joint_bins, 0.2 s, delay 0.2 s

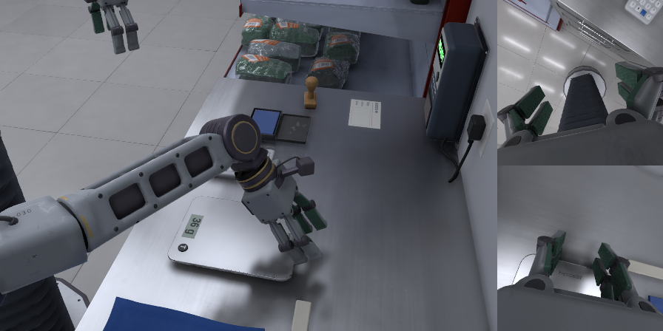R joints 83 83 -86 97 -123 70 66, 609 -628 950, 41 -40 -82, -71 -71 -1, 60. L joints 112 11 -88 84 111 -98 75, 501 -85 1136, 0 0 -100, 0 -100 0, 112. Torso joints 292. Camera 211 -1073 1574, 42 67 -62, 84 -54 -1

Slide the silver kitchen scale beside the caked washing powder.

127 133 129 138 127 130 133 136 128 128 128 128 128 128 128 255 128
